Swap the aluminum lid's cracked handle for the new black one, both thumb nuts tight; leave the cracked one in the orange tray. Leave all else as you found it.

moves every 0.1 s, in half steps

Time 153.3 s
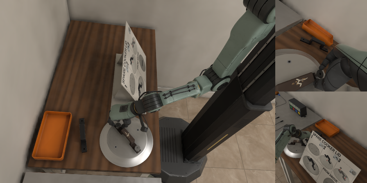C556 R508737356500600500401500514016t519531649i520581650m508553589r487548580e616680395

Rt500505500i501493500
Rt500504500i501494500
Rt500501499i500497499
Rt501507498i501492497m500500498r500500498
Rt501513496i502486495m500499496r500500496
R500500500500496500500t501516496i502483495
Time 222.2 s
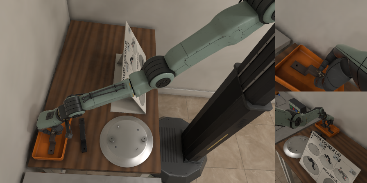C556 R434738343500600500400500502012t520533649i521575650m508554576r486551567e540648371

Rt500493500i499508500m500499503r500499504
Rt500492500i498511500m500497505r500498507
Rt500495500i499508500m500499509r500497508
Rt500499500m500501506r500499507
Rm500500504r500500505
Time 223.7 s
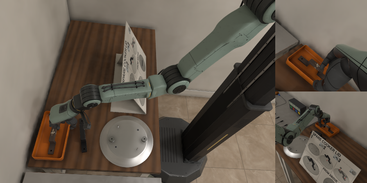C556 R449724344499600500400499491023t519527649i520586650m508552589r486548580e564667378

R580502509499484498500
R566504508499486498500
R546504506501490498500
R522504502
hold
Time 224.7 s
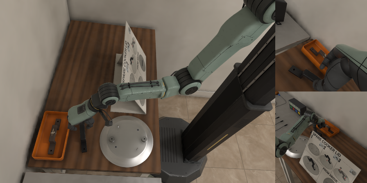C556 R467729346500600500402500479023t519527649i520586650m508552589r486548580e577674382

R500550500
R500542500
R500530500
R500516500
hold
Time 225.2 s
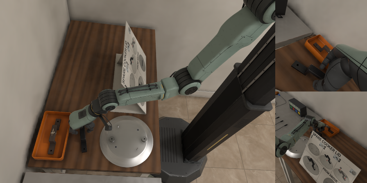C556 R467739346500600500402500479023t519527649i520586650m508552589r486548580e577674382

hold
hold
Rt500503500i500498500
Rt500506500i501495500
Ri501494500
Rt500505500i501494500
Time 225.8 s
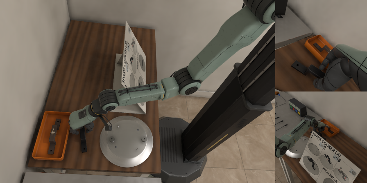C556 R467739346500600500402500479016t520531649i520582650m508552589r486548580e577674382

Rt500505500i500495500
Rt500505500i500495500
Rt500505500i500495500
Rt500502500i501494500
Rt500504499i501495499
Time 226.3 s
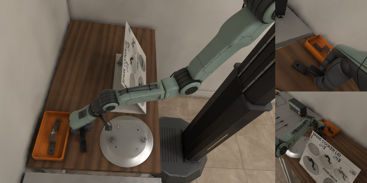C556 R467739346500600500402500479009t520536649i521576651m508552589r486548580e577674382

Rt501511496i502489496m500500497r500501497
Rt501519494i502484494m500500496r500500496
Ri502484494
R500498500t502518495i503483495m500500496r500500497
R500486500m500500496r500500497
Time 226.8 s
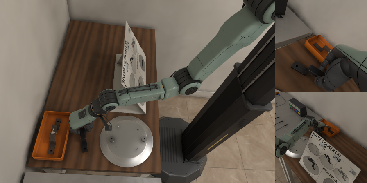C556 R467739346500600500402500479007t519537649i521575650m508552584r486549575e577674382

R500472500m500500496r500500497
R500460500m500500496r500501497
R500452500m500500496r500501497
R500452500
R500460500m500501497r500501497
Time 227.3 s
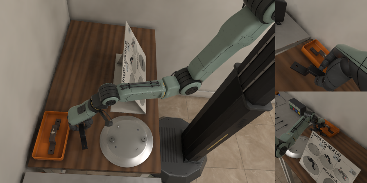C556 R467728346500600500402500479007t519538649i522575650m508552578r486550571e578674382

R500476500
hold
Rm500501499r500501498
hold
R502498499
R519492499500496500500
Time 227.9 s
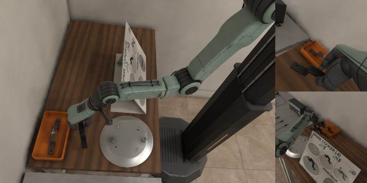C556 R467725346500600500402500479008t519538649i522575650m508554576r486551567e577674382

R540486498500490500500t504518494
R565490497500484500500
R583496494500480500500
R593500492500478500500
R595500493499478498500
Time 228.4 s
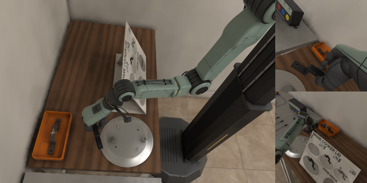C556 R485723345499600500407499464007t521538648i522575650m508554576r486551567e593678387

R595502495499478498500
R595502495501478498500
R593502494501478498500
R585500492499478498500
R574502493499482498500
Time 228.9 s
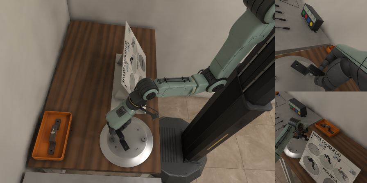C556 R510723343499600500416499446007t521538648i522575650m508554576r486551567e613680393

R561506496501486498500
R540514498501490498500
R521520499499494498500
R509514498
Rt502517495
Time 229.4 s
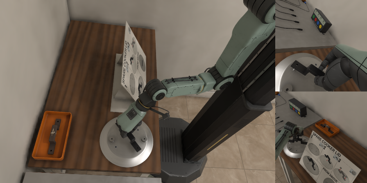C556 R520726342500600500421500439007t521538648i522575650m508554576r486551567e620680397

hold
hold
R499500502500492500500
R497502503499488502500
R498500501499492502500
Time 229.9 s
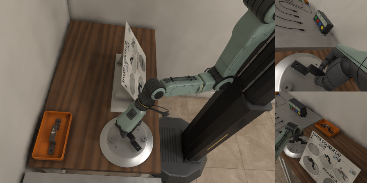C556 R520727343500600500423500436007t521538648i522575650m508554576r486551567e620680396

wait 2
R500500500
hold
R500502500
R500504500
R502506501
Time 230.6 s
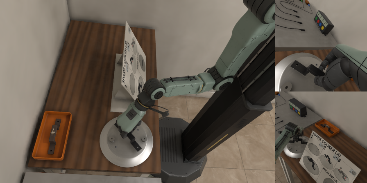C556 R520727342499600500424499435007t521538648i522575650m508554576r486551567e620680396

R502508501
R500510500
R500508500
R500504500
hold
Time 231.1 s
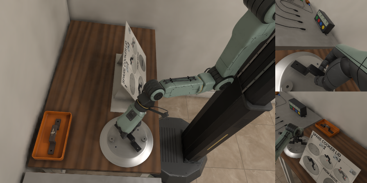C556 R520729342500600500424499435007t521538648i522575650m508554576r486551567e620680396

hold
R500510500
R500520500
R500520500
R500516500
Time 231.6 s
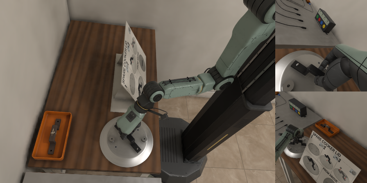C556 R520732342500600500424499435007t521538648i522575650m508554576r486551567e620680396

R500510500
hold
hold
Rt501508498i500491497
Rt501500500i500499500
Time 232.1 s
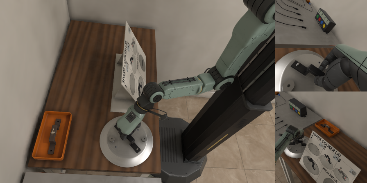C556 R520733342499600499424499435008t520537649i521575650m508554576r486551567e621680396

Rt500499500i500501500
hold
Ri500501500
Rt500499500i500501500
Rt500495500i500505500m500500501r500500501
Rt500492500i499508500m500499506r500498506
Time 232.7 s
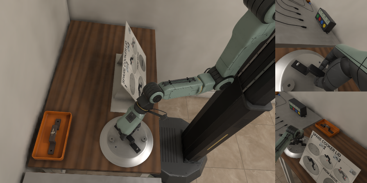C556 R520734342499600500424499435013t520534649i521578650m508554576r486551567e621680396

Ri499506500m500498509
Rt499497500m500498509r500499506
Rm499500507r500499507
Rm499500504
R500486500i499499500m500500503r500499504
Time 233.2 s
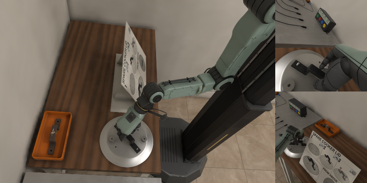C556 R520734342499600500424499435021t520528649i520584650m508552587r486549577e621680396

R500462500m500500502r500500502
R510452501501486498500
R529460500501464498500
R542476497500448500500
R549490497500440500500
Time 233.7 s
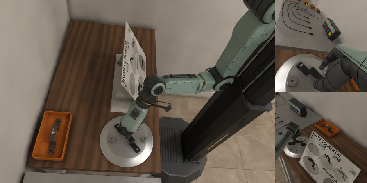C556 R526724342499600500441499419020t520528649i520584650m508552589r486549580e621680396

R551498497501436498500
R551502497501434498500
R547506496501440498500
R540512497501446498500
R530512498499462498500
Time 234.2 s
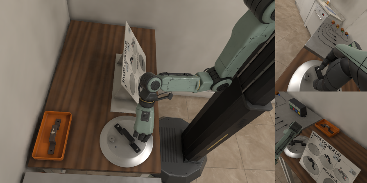C556 R538725341499600500494500400020t520528649i520584650m508552589r486549580e618680395

R513506497499482498500
R502502499
hold
hold
R502520499
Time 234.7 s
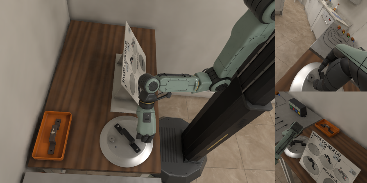C556 R540726341500600500502500400020t520528649i520584650m508552589r486549580e617680394

R504538499
R506546500500498500500
R504546499
R502540499
R500530500
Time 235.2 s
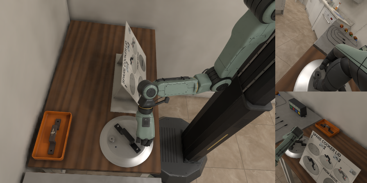C556 R541737341500600500503500400020t520528649i520584650m508552589r486549580e618680395

R500516500
hold
hold
Rt500502500i501496500
Rt500505500i501493500
Ri501493500
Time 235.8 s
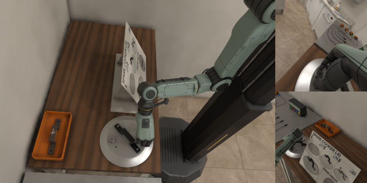C556 R541739341500600500503500400018t520529649i520582651m508552589r486549580e618680395

Rt500505500i501493500
Rt500504500i501493500
Rt500501500i500498499
Rt500505499i500493498m500500499r500500499
Rt501512497i502487496m500500496r500500496
